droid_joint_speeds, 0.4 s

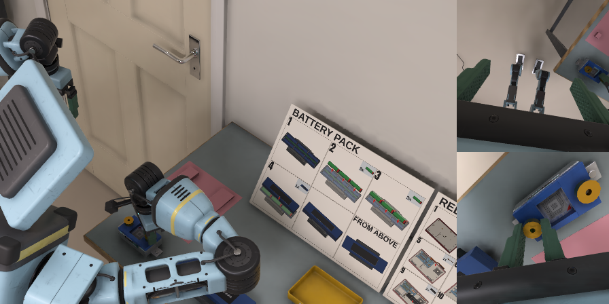R joints 126 60 -90 133 -85 91 115, 383 -237 904, 1 0 -100, 66 75 1, 23. L joints 144 16 -73 83 -68 115 -105, 467 61 1154, 0 0 -100, 0 -100 0, 110. Torso joints 353. Base. Camera -590 -871 2437, 63 27 -73, 42 -91 2

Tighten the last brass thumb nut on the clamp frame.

[0.14, -0.01, -0.11, -0.01, 0.05, -0.04, 1.69, 0.83, 0.01, -0.02, 0.03, -0.03, -0.01, 0.04, 0.00, 0.00, -0.012, 0.000, 0.000, 0.000]
